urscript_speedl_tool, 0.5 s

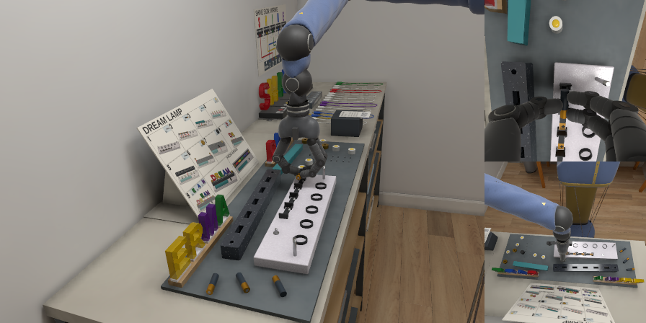R 125 468 981, 1 100 0, 94 -1 -34, 6, tips 0 -16 159, 15 12 160, -15 13 160. Base. Camera 1392, -3 39 92, 100 9 0

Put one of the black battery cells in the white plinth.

speedl(in_tool([-0.003, 0.000, 0.004, 0.00, -0.14, 0.02]), a=5)
rq_move(255)
set_thumb([0.000, 0.000, 0.000])
set_index([0.000, -0.001, -0.002])
set_middle([0.000, 0.000, 0.000])
set_base([0.000, 0.000, 0.000])
